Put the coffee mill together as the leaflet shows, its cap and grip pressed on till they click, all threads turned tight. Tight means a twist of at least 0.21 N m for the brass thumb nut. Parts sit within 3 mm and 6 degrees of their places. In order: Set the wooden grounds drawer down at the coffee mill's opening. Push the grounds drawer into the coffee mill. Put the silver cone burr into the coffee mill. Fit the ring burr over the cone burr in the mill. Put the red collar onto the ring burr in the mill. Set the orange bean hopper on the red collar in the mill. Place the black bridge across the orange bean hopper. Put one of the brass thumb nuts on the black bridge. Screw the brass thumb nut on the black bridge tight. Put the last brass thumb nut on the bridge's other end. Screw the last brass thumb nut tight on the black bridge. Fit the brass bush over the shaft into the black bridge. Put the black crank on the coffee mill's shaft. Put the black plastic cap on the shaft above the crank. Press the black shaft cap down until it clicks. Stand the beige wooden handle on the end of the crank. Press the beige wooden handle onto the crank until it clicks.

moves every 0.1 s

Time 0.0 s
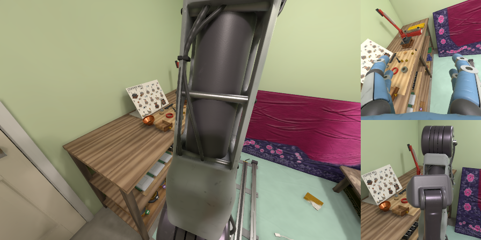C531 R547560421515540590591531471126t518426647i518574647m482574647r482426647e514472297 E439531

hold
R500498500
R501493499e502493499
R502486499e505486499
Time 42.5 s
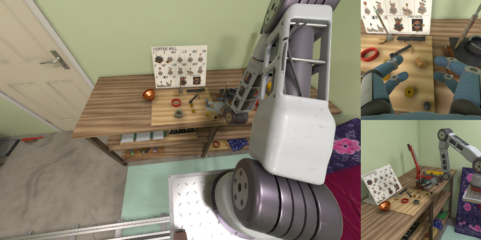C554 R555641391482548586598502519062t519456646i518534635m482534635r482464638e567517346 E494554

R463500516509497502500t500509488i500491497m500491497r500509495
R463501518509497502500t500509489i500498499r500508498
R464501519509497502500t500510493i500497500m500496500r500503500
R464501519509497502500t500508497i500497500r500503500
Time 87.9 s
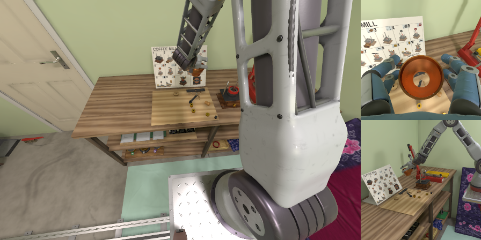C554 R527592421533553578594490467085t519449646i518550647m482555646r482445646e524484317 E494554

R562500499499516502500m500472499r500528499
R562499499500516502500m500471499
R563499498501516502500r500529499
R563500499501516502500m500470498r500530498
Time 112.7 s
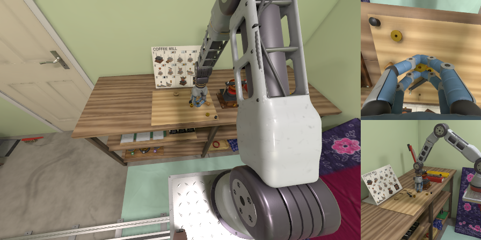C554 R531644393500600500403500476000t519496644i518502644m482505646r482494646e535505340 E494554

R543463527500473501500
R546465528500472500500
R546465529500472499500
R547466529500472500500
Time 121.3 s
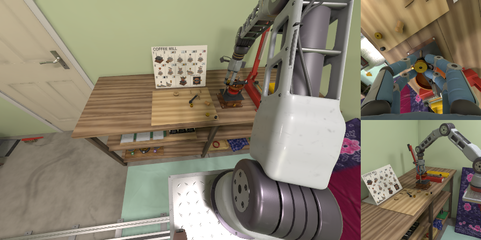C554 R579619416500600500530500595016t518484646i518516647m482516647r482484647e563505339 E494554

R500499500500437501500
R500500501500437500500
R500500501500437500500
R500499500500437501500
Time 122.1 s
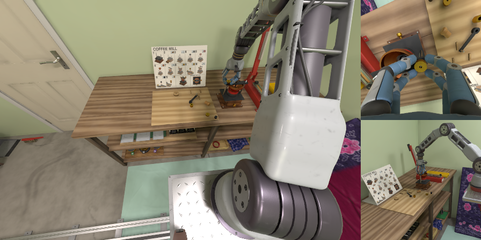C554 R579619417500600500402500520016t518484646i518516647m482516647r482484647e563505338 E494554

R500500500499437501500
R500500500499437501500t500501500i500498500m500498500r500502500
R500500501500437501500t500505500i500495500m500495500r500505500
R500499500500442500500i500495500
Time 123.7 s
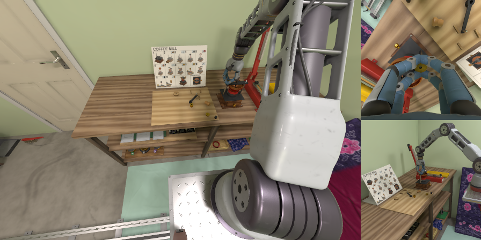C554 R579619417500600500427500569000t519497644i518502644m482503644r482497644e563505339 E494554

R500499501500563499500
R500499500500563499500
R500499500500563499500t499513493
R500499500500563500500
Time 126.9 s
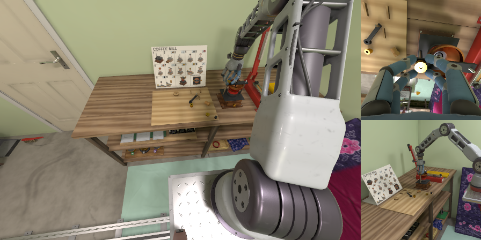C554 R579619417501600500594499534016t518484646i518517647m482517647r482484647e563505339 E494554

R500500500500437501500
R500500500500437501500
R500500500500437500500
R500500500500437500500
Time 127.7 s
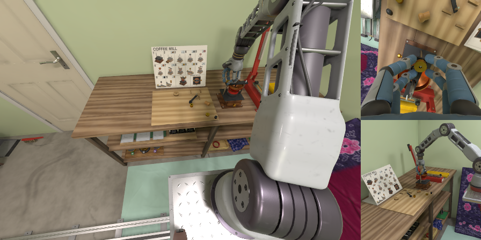C554 R579619417500600500445500584016t518484646i518517647m482517647r482484647e563505339 E494554

R500500500500437501500
R500500500500437501500
R500500500500437501500
R500500500500437500500
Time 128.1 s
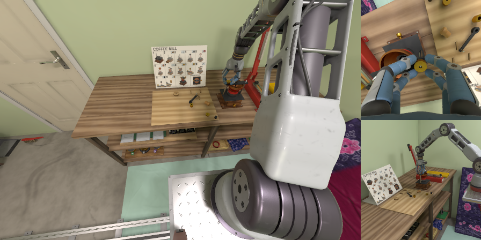C554 R579619417500600500400500509016t518484646i518517647m482517647r482484647e563505339 E494554

R500500500500437500500
R500500500500437500500t500501500i500497499m500497499r500502500
R501499500500437501500t500504500i500494499m500494499r500505500
R500500500500441501500i500494500m500494500r500505500
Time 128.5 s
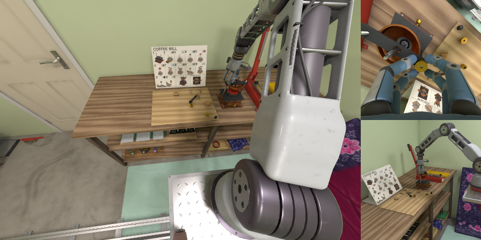C554 R579619417500600500431500428012t518486646i518514646m482514646r482486647e563505339 E494554

R500500500500462500500t500504500i500495500r500505500
R500500500500488500500t500504500i500498500m500495500r500505500
R500500500500522500500t500504501i500501500m500495500r500505500
R500500500500548499500t500504501m500500499r500505500
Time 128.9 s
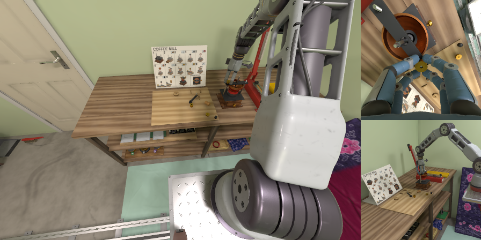C554 R579619417500600500447500415005t518490647i518511647m482509647r482492647e563505339 E494554

R500500500500561499500t500503498i500493497m500494497r500505497
R500500500500563500500t500509495i500483493m500485493r500513493
R500500500500563500500t500515491i500476488m500477488r500520488
R500499500500563499500t500516492i500476488m500476488r500521488
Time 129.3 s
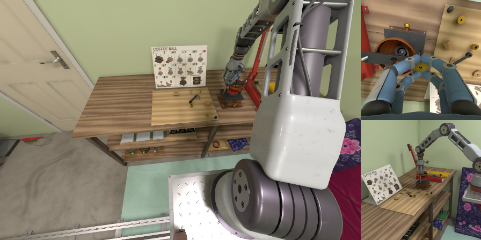C554 R579619416500600500401500486000t519495645i518505645m482507645r482495645e563505339 E494554

R500499501500563499500i500480489m500477488r500521488
R500499501500563499500
R501499501500563500500r500520489
R501499500501563499500
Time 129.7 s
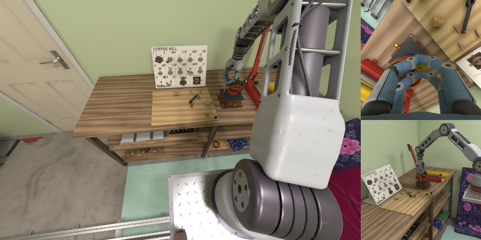C554 R579619417500600500427500568000t520496644i518503644m482503644r482497645e563505339 E494554

R500499500501564499500i500481490m500480489
R500499500500564499500
R500499500500563500500
R500499500500563500500t499512494i500481489r500521488
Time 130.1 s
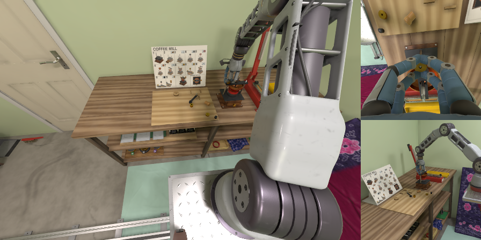C554 R579619417500600500508500600000t520496644i518503645m482503645r482497645e563505339 E494554

R500499500500563500500
R500499500500563499500
R499499500500563499500t499513493m500480488
R499500500501564499500i500481489
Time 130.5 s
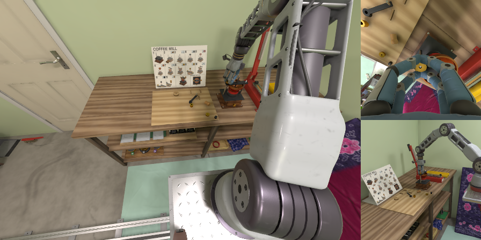C554 R579619417500600500583500556000t520496645i518503644m482503645r482497645e563505339 E494554

R499499501501564499500
R499499501500563499500
R499500501500563500500m500479488
R499499501500563499500
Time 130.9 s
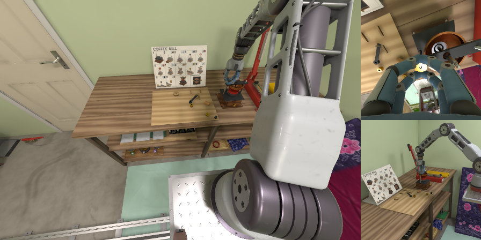C554 R579619416500600500595500469000t520497644i518503644m482503645r482497645e563505339 E494554

R500499501500563499500
R500500502501563499500m500479488
R500499501501564499500t499506496i500488493m500487492r500513492
R500499501500559499500t499496500i500502499m500501498r500498498
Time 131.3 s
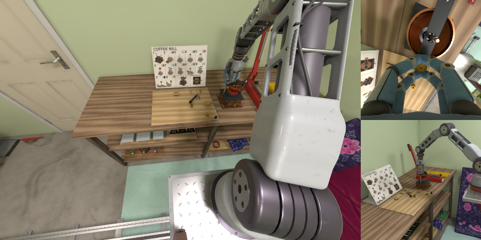C554 R579619416500600500535500406000t520497644i518503645m482503645r482498645e563505339 E494554

R500500501500538500500t499488502i500512501m500511501r500488501
R500499502500515500500t499487502i500514502m500513502r500485502
R500499501500503500500t499488503i500513503m500514503r500485503
Rt500496501i500510502m500510502
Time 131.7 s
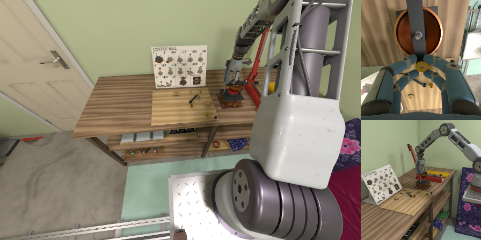C554 R579619417500600500502500400016t519484646i518515646m482515646r482485646e563506339 E494554

R500500499500496500500t500500501i500503501m500504501r500498501
R500500500500475500500t500502500i500499500m500499500r500502500
R500500500500452500500i500497500
R500500500500440501500m500497500
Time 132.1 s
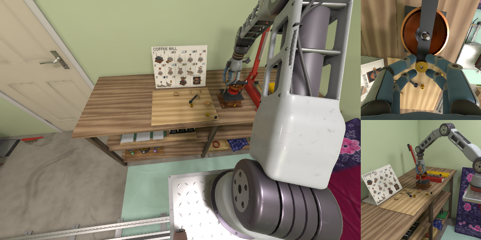C554 R579619417500600500535500406018t519484647i518517647m482518647r482483647e563505339 E494554

R500500500500437501500
R500500500500437501500
R500500500500437501500
R500500500500437501500
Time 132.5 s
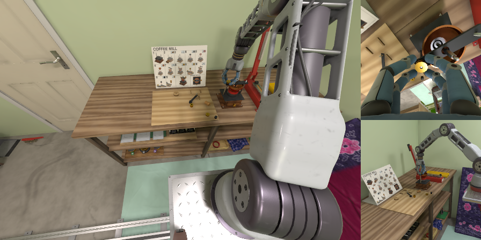C554 R579619417500600500595500468016t519484647i518516647m482516647r482484647e563505339 E494554

R500500500500437500500
R500500500500437500500
R500500500500437501500
R500500500500437501500
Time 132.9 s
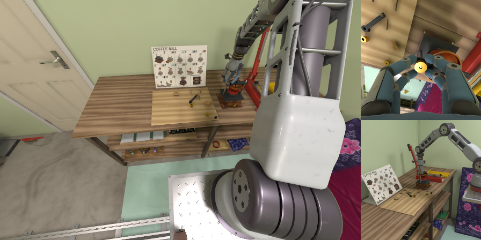C554 R579619417500600500589500545016t519484647i518516647m482516647r482484647e563505339 E494554

R500500500500437501500
R500500500500436500500
R501500500500436500500
R500500500500437501500
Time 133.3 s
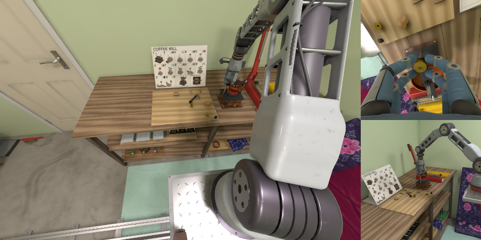C554 R579619417500600500520500598016t519484647i518516647m482516647r482484647e563505339 E494554

R500500500499437501500
R500500500499437500500
R500500500500437500500
R500500500500437501500
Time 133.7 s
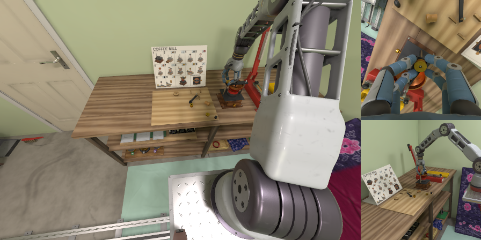C554 R579619417501600500428500569016t519484647i518516647m482516647r482484647e563505339 E494554

R500500500500437501500
R500500500500437501500
R500500500500437500500
R500500500500437500500
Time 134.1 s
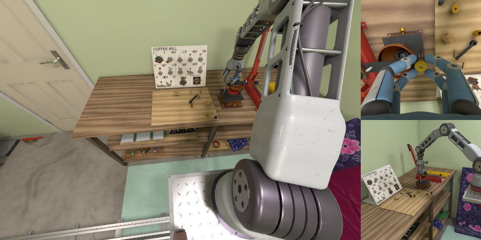C554 R579619417500600500401500487016t519484647i518516647m482516647r482484647e563505339 E494554

R500500500500437500500t500503500i500498500m500497500r500502500
R500499500500437501500t500506500i500494500m500494500r500505500
R500500500499441501500t500506500m500494500r500505500
R500500500500461500500t500506500i500494500m500494500r500505500
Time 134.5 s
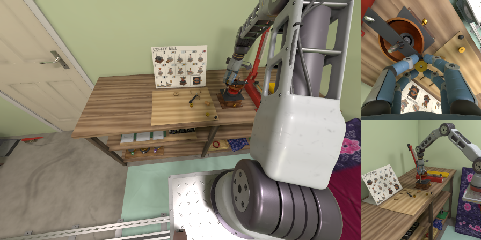C554 R579619417500600500447500415007t519489647i518512647m482511647r482488647e563505339 E494554

R500500500500488500500t500506500i500499500m500493500r500505500
R500500500500522500500t500501499i500499499m500494499r500505500
R500501500500548500500r500506500
R500500500500561499500t500506497i500492497m500492496r500505497
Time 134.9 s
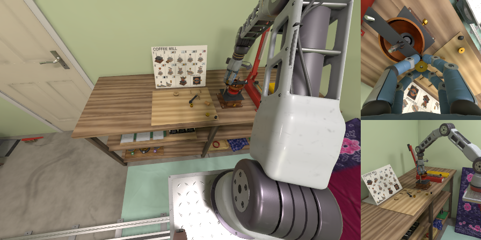C554 R579619417500600500431500427004t519491647i518511647m482507648r482492647e563505339 E494554

R500500500500563499500t500514495i500483493m500483492r500513493
R500500500500563499500t500519492i500476488m500475486r500521488
R500499500500563499500t499517491i500476487m500475485r500522487
R500499501500564499500
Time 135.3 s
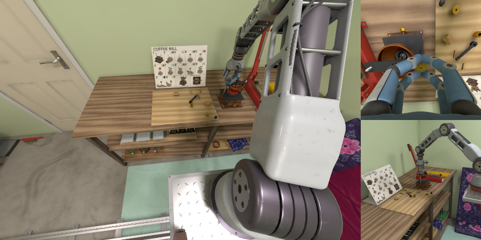C554 R579619417500600500400500508000t520496646i518507646m482505646r482494646e563505339 E494554

R500499501501564500500m500476486
R500499501501563500500
R500499501500563499500
R500499501500563499500
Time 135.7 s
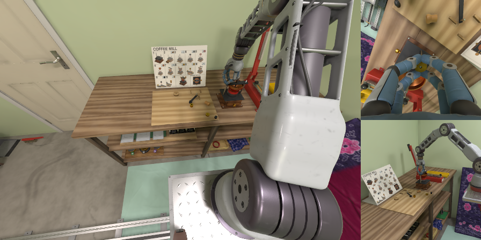C554 R579619417500600500444500583000t520496646i518507646m482504646r482494646e563505339 E494554

R500499500500563499500
R500499500501563500500
R500499500500564500500
R500499500500564499500
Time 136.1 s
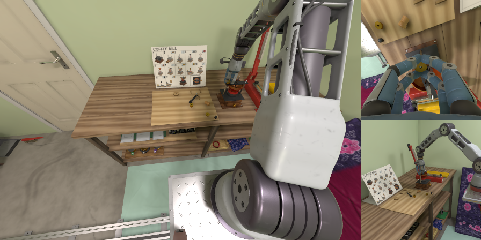C554 R579619417500600500530500595000t519496646i518507646m482505646r482494646e563505339 E494554

R500499500500563499500
R499499500500563499500
R499499501500563499500
R499499501500563499500
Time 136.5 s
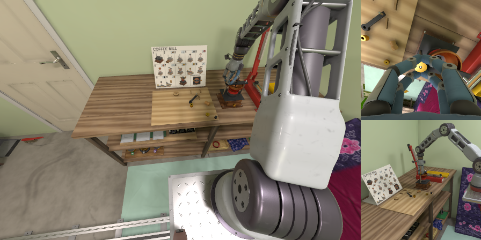C554 R579619417500600499593500535000t519496646i518507646m482505646r482494646e563506339 E494554

R500499501501563499500
R500499501501564499500t499515492
R500499501500564499500
R500499501500563500500
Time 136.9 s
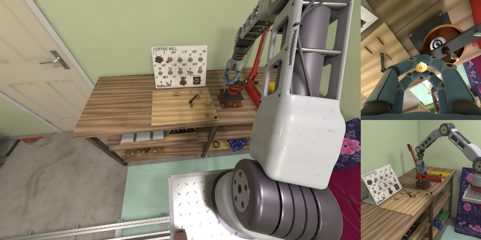C554 R579619416500600500586500449000t519496646i518507646m482505646r482494646e563505339 E494554

R500499501501563499500i500478488r500521488
R500499501501563499500t499509495i500484492m500484491r500514492
R500499501500559499500t499497499i500498498m500499497r500501498
R500499501500538500500t499489501i500508501m500510500r500491501
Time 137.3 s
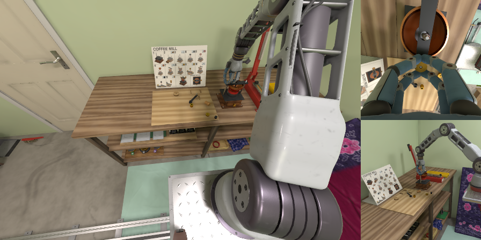C554 R579619416500600500515500401000t519495646i518507646m482506646r482494645e563505339 E494554

R500499501500516500500t499489501i500509501m500511500r500490501
Rt499490501i500509501m500511501r500490502
Rt500496501m500506501r500495501
R500501500500495500500t500499500i500501500m500501500r500499500
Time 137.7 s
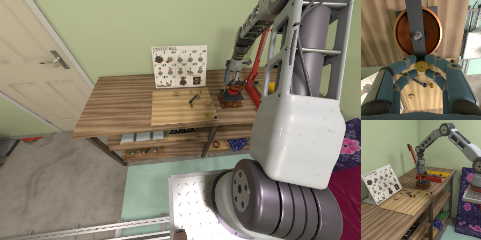C554 R579619417500600500501500400018t518483647i518517646m482517647r482484647e563505339 E494554

R500500500500475500500t500501500m500499500
R500500500500453500500
R500500500500442501500m500499500
R500500500500439501500
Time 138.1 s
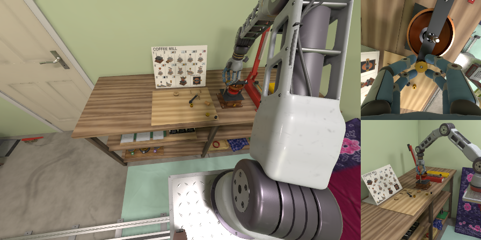C554 R579619417500600500553500415016t518484647i518516646m482516647r482484646e563505339 E494554

R500500500500439501500
R500500500500439500500
R500500500500439500500
R500500500500438501500
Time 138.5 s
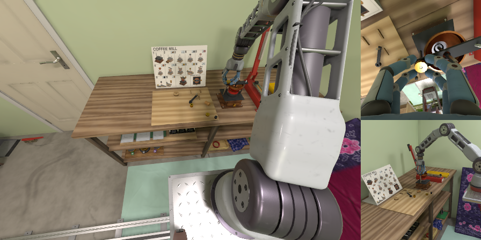C554 R579619417500600500599500486016t518484647i518516646m482516646r482484646e563505339 E494554

R500500500500438501500
R500500500500439500500
R500500500500439500500
R500500500499439501500
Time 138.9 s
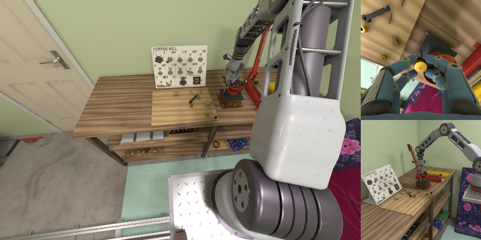C554 R579619417500600500574499567016t518484647i518516646m482516646r482484646e563505339 E494554

R500500500499439501500
R500500500500438501500
R500500500500438501500
R500500500500439500500t500502500i500499500m500499500r500501500
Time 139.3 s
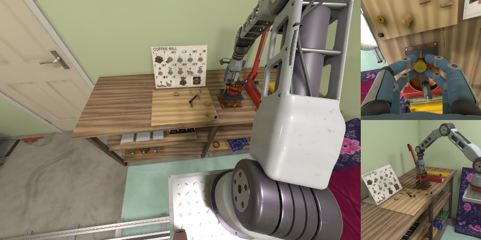C554 R579619417500600500496500600016t518484647i518516646m482516646r482484646e563505339 E494554

R500500500500439500500t500505500i500495500m500495500r500505500
R500500500500443501500t500505500
R501500500500463501500t500505500i500495500m500495500r500505500
R500500500500489500500t500505500i500495500m500495500r500505500
